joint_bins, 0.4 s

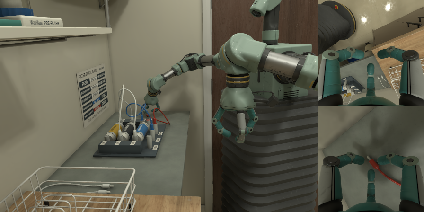R joints 77 78 -101 81 79 -77 -61, 424 -700 39, 9 -50 -86, -16 85 -51, 32, tips 0 -24 133, 20 12 133, -21 12 132. L joints 93 70 -74 113 -132 136 66, 405 384 253, -1 -1 -100, 31 95 -1, 32, tips 0 24 133, 21 -13 132, -21 -13 133. Torso joints 444. Base. Camera 777 1004 552, -23 -93 -27, -96 26 -6

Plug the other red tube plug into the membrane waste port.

119 117 126 113 122 142 128 43 128 131 127 125 126 127 131 125 127 128 128 128 128 128 128 128 58 128 128 128 128 128 128 128 128 128 128 128 128 128
